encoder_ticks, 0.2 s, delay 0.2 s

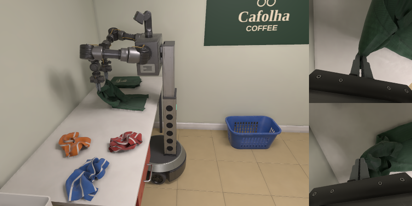R joints 102 11 -113 103 -68 5 90, 497 -89 1010, 3 1 -100, -100 -1 -3, 2. L joints 102 22 -116 110 -66 3 -90, 484 163 999, 1 0 -100, -100 -6 -1, 7. Torso joints 828. Base. Camera -232 1774 1723, 13 -88 -46, -99 -12 -4
3206,2176,767,3215,1280,2107,3073,2,3208,2294,733,3301,1293,2078,1023,7,828,0,0,2048

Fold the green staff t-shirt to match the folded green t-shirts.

3173,2148,739,3107,1311,2066,2979,0,3175,2288,711,3201,1322,2052,926,8,828,0,0,2048
